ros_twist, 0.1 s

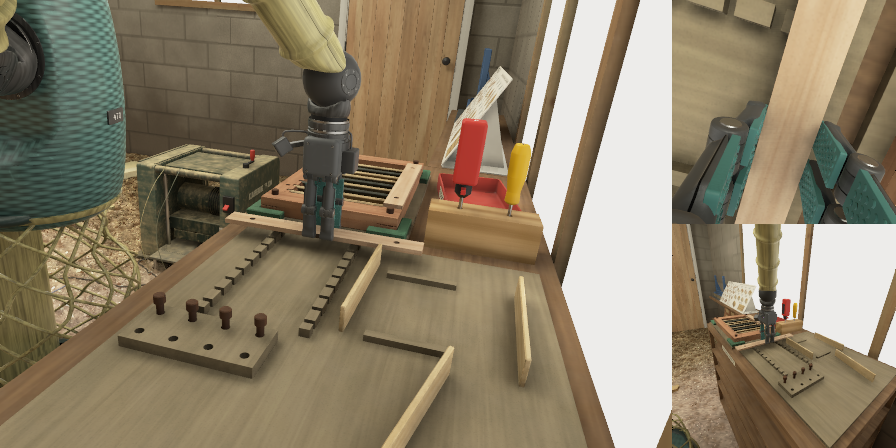R 649 -226 50, 0 0 -100, 20 98 0, 35. Base. Camera 693 -975 344, -3 93 -36, 100 6 7

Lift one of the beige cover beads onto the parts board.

twist: {linear: {x: 0.001, y: -0.001, z: -0.030}, angular: {x: 0.00, y: 0.00, z: 0.00}}
gripper: {position: 0.028}
cmd_vel: {linear: {x: 0.000, y: 0.000}, angular: {z: 0.00}}
